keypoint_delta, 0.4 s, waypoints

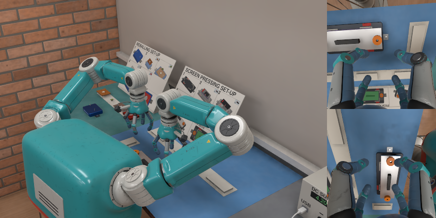R 2 779 1129, -1 100 0, -98 -1 20, 69, tips 0 -41 123, 41 0 123, 0 41 123, -41 0 123. L -120 777 1317, 0 100 0, -96 0 28, 69, tips 0 41 123, 41 0 123, 0 -41 123, -41 0 123. Base. Camera 938, -1 47 88, 100 3 0

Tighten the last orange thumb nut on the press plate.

R501499500506500500497500502t500500500i501500500m500501500r500500501 L501499501496500502504500500t500500500i500500500m500499500r500500500 B500500500
